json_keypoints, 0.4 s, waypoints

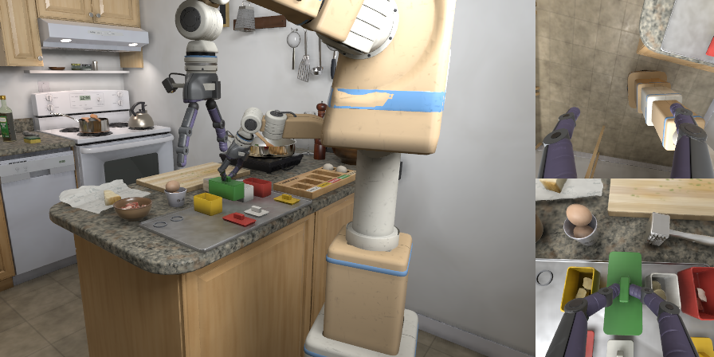R 536 -228 1016, 48 -13 -87, -27 -96 0, 7, tips 0 -13 145, 0 11 146. L 295 286 1221, 0 0 -100, 0 -100 0, 126, tips 0 75 146, 0 -74 147. Base. Camera -115 926 1376, 38 -89 -27, -92 -40 1
{"right": {"points": [478.4, -212.4, 1120.9, 539.1, -214.9, 1016.5, 531.9, -241.1, 1016.4], "thumb": [0.0, -12.6, 144.6], "index": [0.0, 11.2, 145.6]}, "left": {"points": [295.3, 286.2, 1341.1, 295.1, 213.0, 1221.2, 294.9, 359.1, 1221.0], "thumb": [0.0, 74.6, 146.0], "index": [0.0, -74.0, 146.6]}, "base": [0.0, 0.0, 0.000]}

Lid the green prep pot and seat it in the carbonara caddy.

{"right": {"points": [452.6, -277.0, 1159.7, 511.1, -284.3, 1054.7, 505.8, -303.6, 1055.0], "thumb": [0.0, 11.4, 131.4], "index": [0.0, -25.0, 123.0]}, "left": {"points": [295.1, 286.1, 1341.0, 295.0, 213.0, 1221.1, 294.9, 359.1, 1221.0]}, "base": [-0.4, 0.1, -0.001]}
